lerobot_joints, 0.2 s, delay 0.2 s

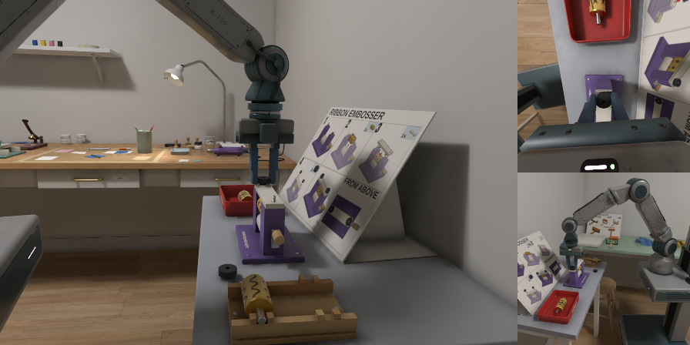R joints -24 34 -16 91 10 56 103, 596 124 120, 0 0 -100, 99 -13 0, 27. Torso joints 442. Camera 339 -537 274, 34 92 -20, 94 -35 3
{"j1.pos": -24.0, "j2.pos": 34.1, "j3.pos": -15.6, "j4.pos": 90.9, "j5.pos": 10.2, "j6.pos": 56.5, "j7.pos": 102.5, "grip.pos": 24, "t1.pos": 441.6}

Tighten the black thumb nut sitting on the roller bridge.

{"j1.pos": -23.5, "j2.pos": 34.1, "j3.pos": -15.0, "j4.pos": 90.9, "j5.pos": 9.8, "j6.pos": 56.4, "j7.pos": 100.3, "grip.pos": 42, "t1.pos": 441.6}
